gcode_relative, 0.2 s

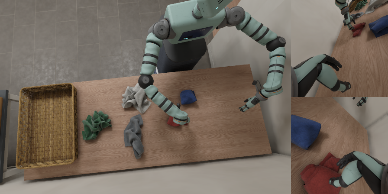R 606 -179 71, -13 -26 -96, 42 86 -29, 39, tips 13 14 105, 18 65 106, 4 65 105. L 608 226 150, 0 0 -100, -64 77 0, 46, tips 13 -10 105, 18 -69 106, 3 -69 106. Base. Camera 620 -420 1186, -19 3 -98, 22 98 -1

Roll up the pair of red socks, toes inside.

T1 G91 G1 X-0.5 Y-0.6 Z10.0 A4.8 B-2.6 C-0.1 S45.5
T1 M100 (thumb) -0.1 -3.0 0.6
T1 M100 (index) 0.0 2.9 0.0
T1 M100 (middle) 0.0 1.9 0.0
T2 G91 G1 X0.0 Y0.0 Z0.0 A0.0 B0.0 C0.0 S45.8
